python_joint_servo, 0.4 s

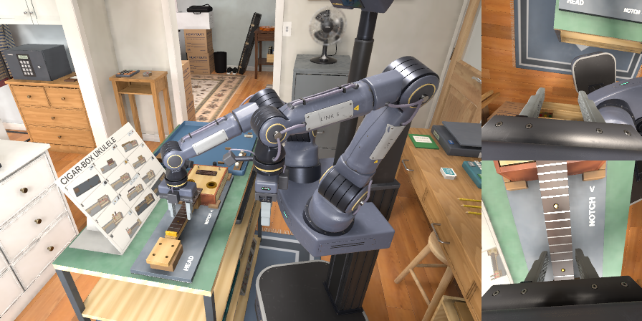R joints -54 73 -54 64 36 70 121, 527 78 931, 0 0 -100, -93 36 0, 47. L joints 34 -11 26 109 -16 79 -23, 299 326 1117, 0 0 -100, -30 -96 0, 58. Torso joints 523. Base. Camera 436 897 1606, -11 -85 -51, -99 14 -2
right.servo_j([-0.949, 1.282, -0.941, 1.119, 0.633, 1.220, 2.119])
right.gripper.move(0.047)
left.servo_j([0.601, -0.196, 0.456, 1.897, -0.274, 1.380, -0.403])
left.gripper.move(0.058)
torso.move(0.523)
base.move(0.000, 0.000, 0.000)

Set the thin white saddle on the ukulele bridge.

right.servo_j([-0.957, 1.254, -0.951, 1.103, 0.617, 1.260, 2.130])
